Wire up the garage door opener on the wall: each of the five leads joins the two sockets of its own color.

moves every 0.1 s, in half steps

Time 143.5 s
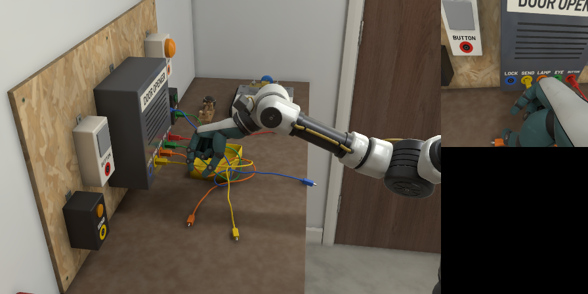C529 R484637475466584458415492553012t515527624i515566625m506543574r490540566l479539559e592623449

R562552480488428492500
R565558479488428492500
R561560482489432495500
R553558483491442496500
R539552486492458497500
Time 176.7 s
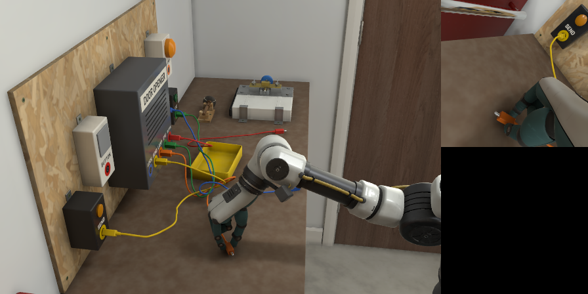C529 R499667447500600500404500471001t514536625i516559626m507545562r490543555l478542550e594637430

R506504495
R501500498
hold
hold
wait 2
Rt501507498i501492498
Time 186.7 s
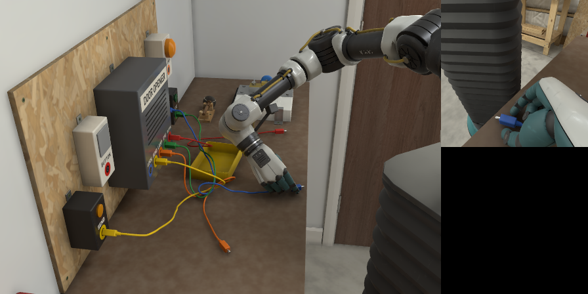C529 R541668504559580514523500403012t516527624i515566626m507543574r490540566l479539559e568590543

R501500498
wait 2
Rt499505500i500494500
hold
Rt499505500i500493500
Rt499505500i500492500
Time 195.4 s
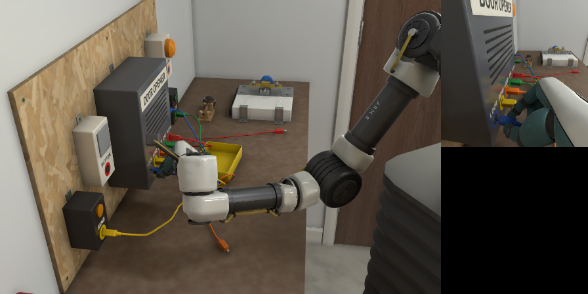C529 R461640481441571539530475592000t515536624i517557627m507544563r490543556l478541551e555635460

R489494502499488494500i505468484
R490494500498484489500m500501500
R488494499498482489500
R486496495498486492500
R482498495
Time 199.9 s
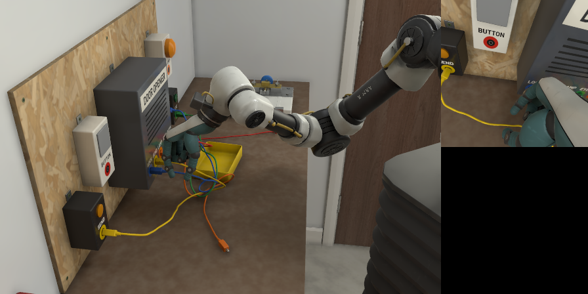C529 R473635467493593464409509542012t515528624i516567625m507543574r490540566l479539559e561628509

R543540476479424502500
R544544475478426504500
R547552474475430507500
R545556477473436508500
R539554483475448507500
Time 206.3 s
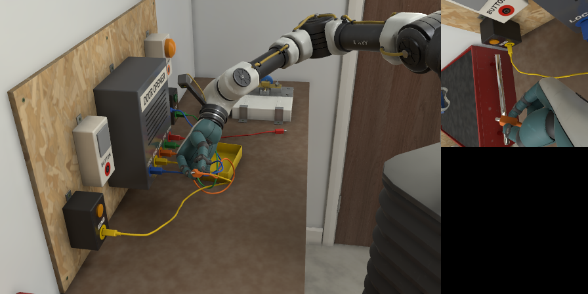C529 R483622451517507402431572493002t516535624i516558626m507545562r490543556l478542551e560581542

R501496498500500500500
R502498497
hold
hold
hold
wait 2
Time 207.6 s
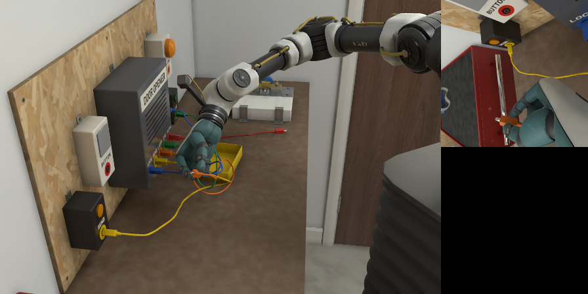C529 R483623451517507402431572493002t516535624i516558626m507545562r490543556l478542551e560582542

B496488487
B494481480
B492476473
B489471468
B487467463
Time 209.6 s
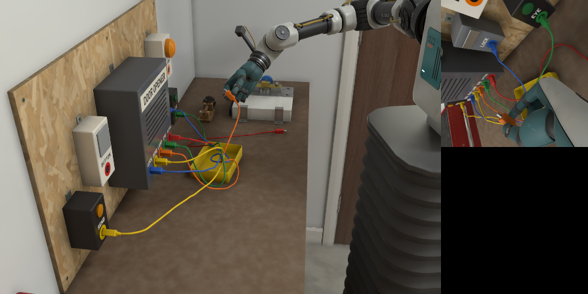C529 R503622549480507402433572519002t517535624i516558626m507545562r490543556l478542551e607582606

hold
hold
hold
hold
hold
hold
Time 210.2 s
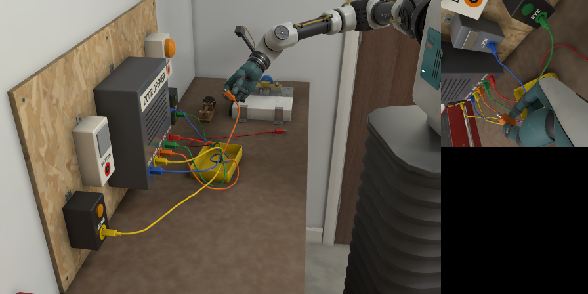C529 R503623549480507402433572519002t517535624i516558626m507545562r490543556l478542551e607583606

hold
hold
hold
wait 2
R488492511492508494500
R472486527484516489500
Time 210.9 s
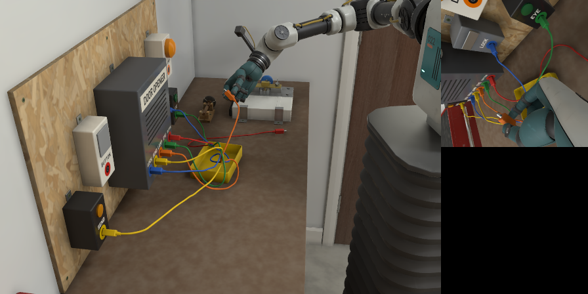C529 R502622550479506402434573519002t517535624i516558626m507545562r490543556l478542551e607583606

R459480542474522482500
R452478549465526476500
R446478553459530472500
R445478552452530467500
R447480546448528466500i502490497
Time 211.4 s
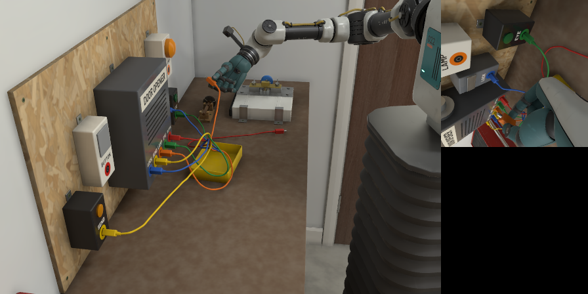C529 R489617563456484412454589506002t517535624i516558626m507545562r490543556l478542551e604594602

R449484538446524465500t501509497i502491497
R452488528446520465500
R455490520446516465500
R460492509449512468500
R466492501454508471500
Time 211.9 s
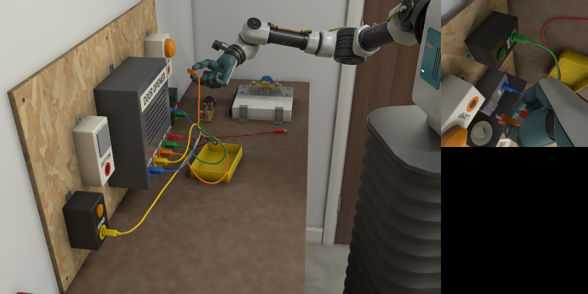C529 R476614571435464433480593469002t516535624i517559626m507545562r490543556l478542551e594605594

R475494495464504478500
R483494493474502485500
R492496494485500490500
hold
R503496499500500500500t504509498
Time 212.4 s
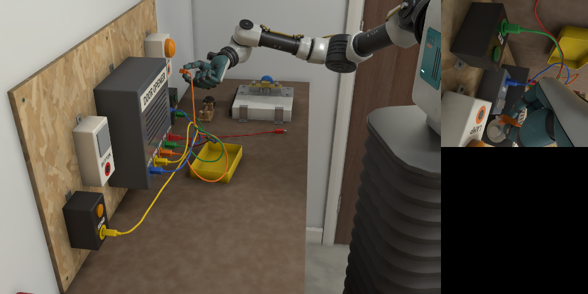C529 R471613570429460442492587451002t515535624i517559626m507545562r490543556l478542551e588608590

hold
hold
hold
hold
R495494497497496501500
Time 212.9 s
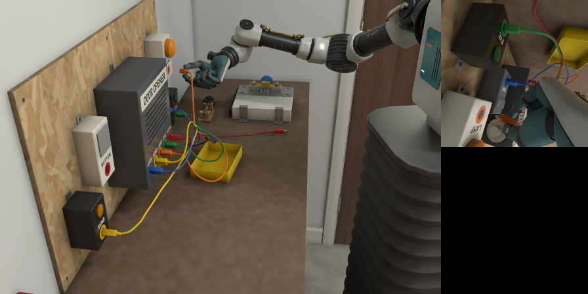C529 R472613570429460442491587451002t516535625i517559626m507545562r490543556l478542551e588608590

R491492496496490499500i500491497m500500501
R486490493494486498500
R484490491494484498500
R484490491494484501500
R487490491494486501500
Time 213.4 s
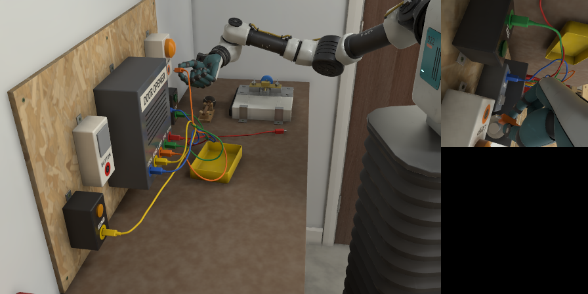C529 R468612569437457436498584446002t516535625i516559626m507545563r490543556l478542551e578608584

R491490492496490499500
R495492494497492498500
hold
R502494497
hold
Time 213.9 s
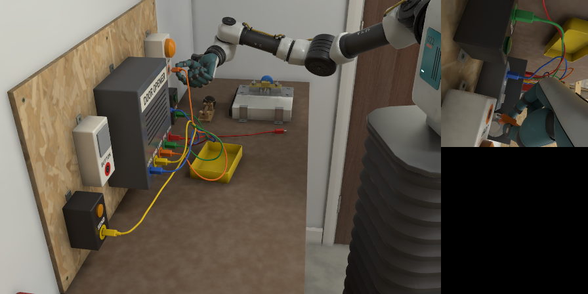C529 R466611568439456434501583444002t516535625i516559626m507545563r490543556l478542551e572606581

hold
hold
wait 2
R506496499
R506494499
hold
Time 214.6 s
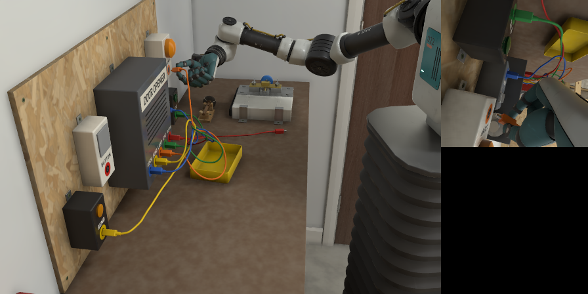C529 R467611568439456434501583444002t516535625i516559626m507545563r490543556l478542551e572607582

hold
hold
hold
R498496499t503508498i501492498r500500501l500500501
R493496500m500500501
R490496500t502507498r500499501
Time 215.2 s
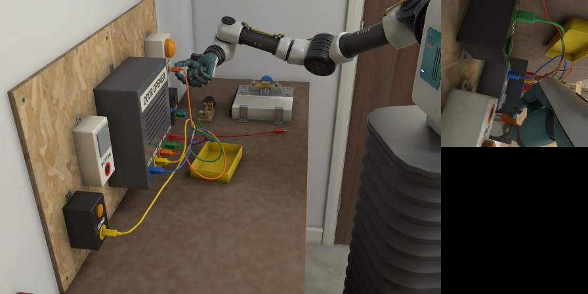C529 R466611569439456434501583444002t516535625i516559626m507545564r490543557l478542552e571606581

R490496500l501499501
R494498501m500499501r500499501
R496498502
R499496502
R499496502499502497500t504509498i502490497
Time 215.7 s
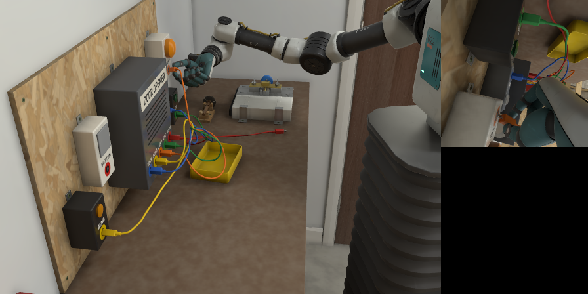C529 R464611569439456434501583444001t515535625i516559626m507544565r490542558l479541552e567604579

R502496501499504494500t504510497i502489496m499501499r499501499l500501499
R504496501498504492500t503506498i501492497
R506496502500504490500t504508497i501491497
R507498505500506490500t503509497i501490497
R508498506500506490500t504511497i502489497
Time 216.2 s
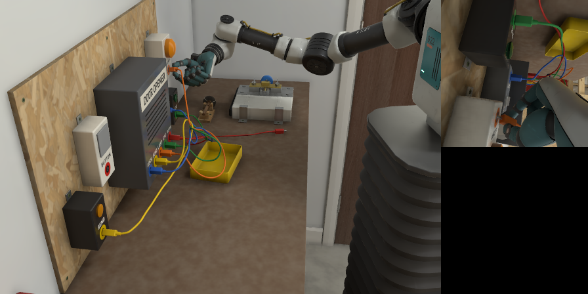C529 R464612570434461436505582444002t515535624i516559626m506545564r489543557l478542552e570605580

R508498506498506489500t504512497i502488496r500500499
R505498506498506489500t504513496i502486495m500500499
R505498506498506492500t504513496i502485495
R504500508498504492500r500501499
R504500508500504493500t505513496i502486495
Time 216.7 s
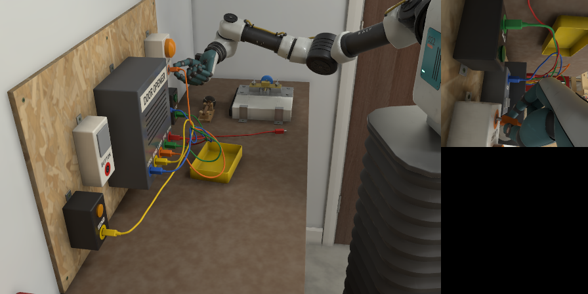C529 R465612572428465440509581442001t515536624i516559626m506545563r490543556l478542551e573606582

hold
R503498499
R502496497
hold
hold
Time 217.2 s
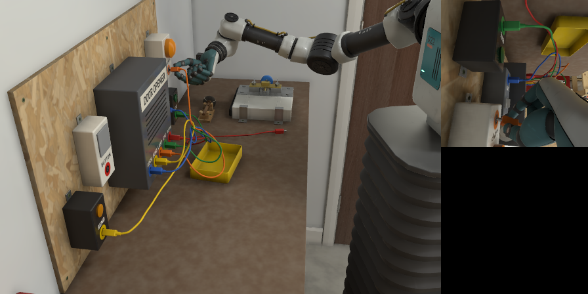C529 R465612572427466440510581442001t515536624i516559626m506545563r490543556l478542551e574606583

hold
hold
hold
hold
hold
R502498501
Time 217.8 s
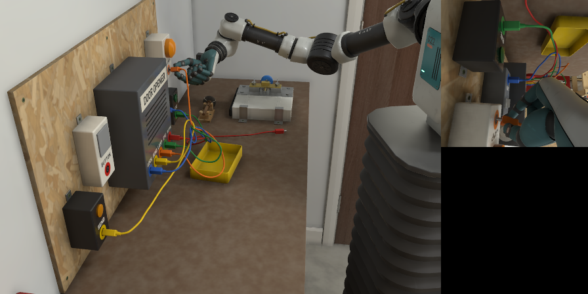C529 R465612572427466440510581442001t515536624i516559626m506545563r490543556l478542551e574606583

R501500503
R499502504
R499502504t506513496
R499502504
R499502504
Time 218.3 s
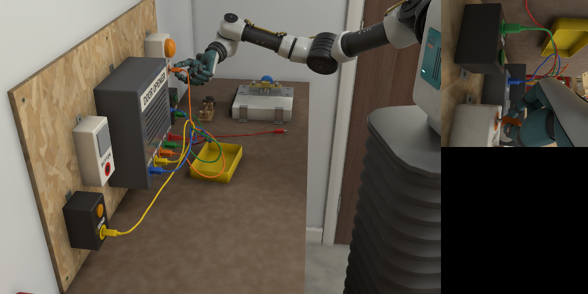C529 R465613573427466440510581442001t515536624i516559626m506545563r490543556l478542551e573606583

R499500502
R496498499
R497498498
R497498498
R497498498
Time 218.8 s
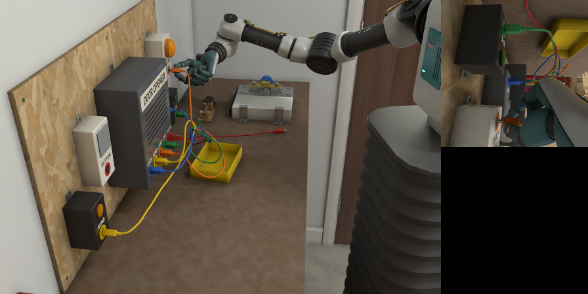C529 R465613573427466440510581442001t515536624i516559626m506545563r490543556l478542551e572606582

hold
hold
hold
R501498498t508518493i503480492
R504498498t509519493i504479492
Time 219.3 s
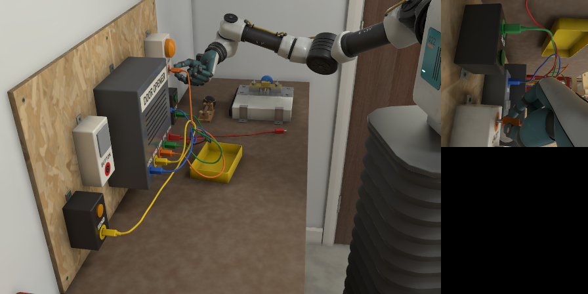C529 R465613573427466440510581442001t516536624i516559626m506545563r490543556l478542551e573606582

R507496497t508520492
R506496495i504479491
R505496496
R504496498t505519493i501477490
Rt503513496i500484494l500500499
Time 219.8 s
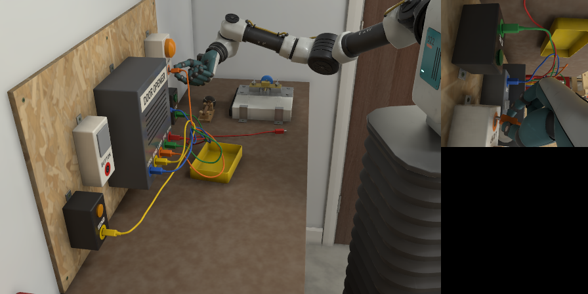C529 R465613573427466440510581442000t519536624i520559626m506545563r490543556l478542551e574606583

Rt501511497i499486495
Rt502513495i499483493
Rt500509497i500489496
Rt501509497
Ri501490497
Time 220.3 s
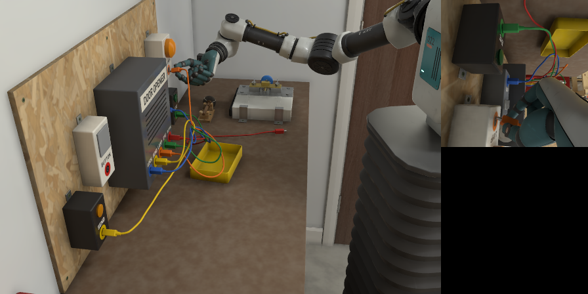C529 R465613573427466440510581442002t517535625i516558626m506545563r490543556l478542550e574606583

R503492495
R504488491
R502486489
R501488491
hold
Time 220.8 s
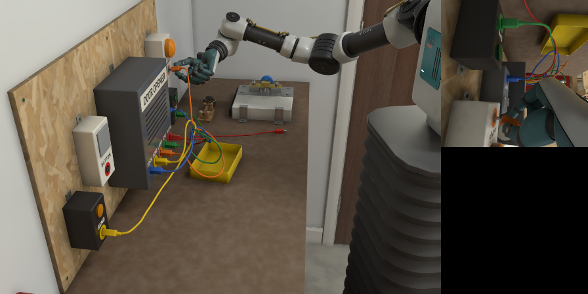C529 R465611571427466440510581442002t517535624i516559626m506545563r490543556l478542550e575607584

R499494497
R498494499
R498496499
R499496497
R499496497
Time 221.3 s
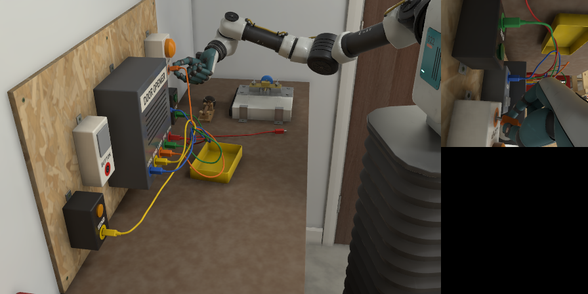C529 R465611571427466440510581442002t517535624i516559626m506545563r490543556l478542550e574606583

hold
Rt503511497i502487496
R501496498t503513496i503485495
Rt503515495i503483493
Rt503517494i503481492
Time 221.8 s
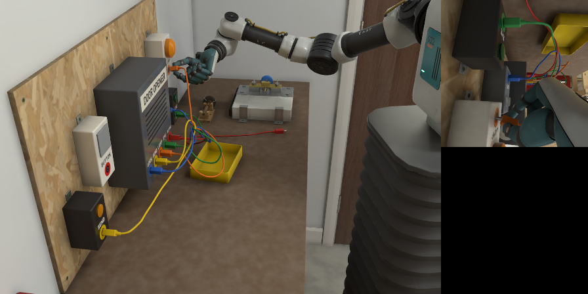C529 R464611571427466440510581442001t517536624i516558626m506545563r490543556l478542550e573606583

Rt503519493i503479491
R501496498
R500498500t504520493
R502500501
R501500503
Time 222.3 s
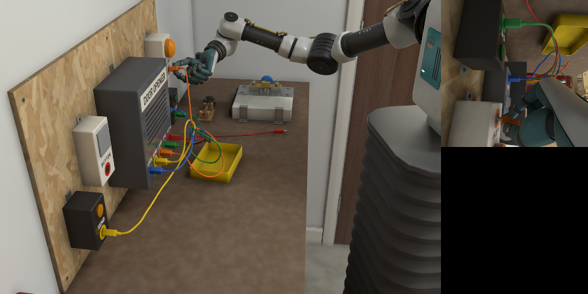C529 R464612572427466440510581442001t517536624i516558626m506545563r490543556l478542550e573606583

R501502503
R501502503
R501502503
R501502503
hold
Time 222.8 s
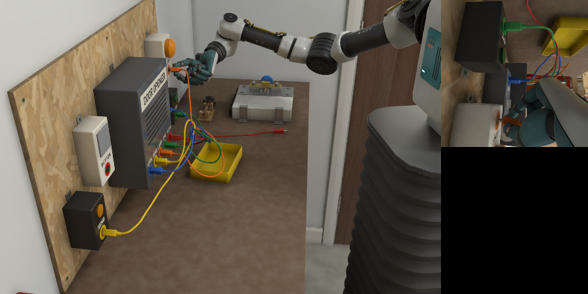C529 R464613572427466440510581442001t516536624i516558626m506545563r490543556l478542550e572606582

R499500502
hold
hold
R499500504
hold
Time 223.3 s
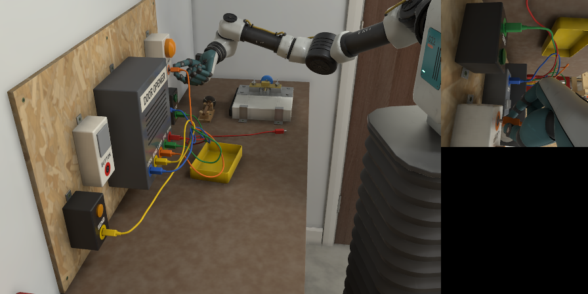C529 R464613573428466440510581442001t515536624i516558626m506545563r490543556l478542550e572606582

R498502506
R498500506t507519493
R497500508
R497498505
R493496503
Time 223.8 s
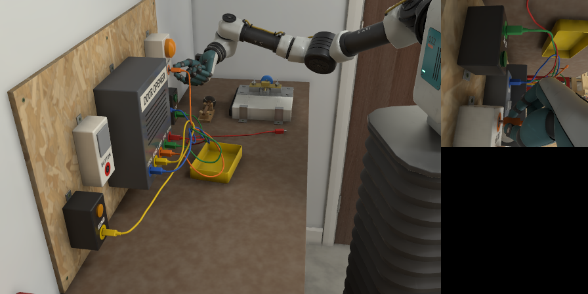C529 R464613574428466440510581442000t514536624i516558626m506545563r490543556l478542550e571605582

R493494500
hold
hold
Rt509519493
hold
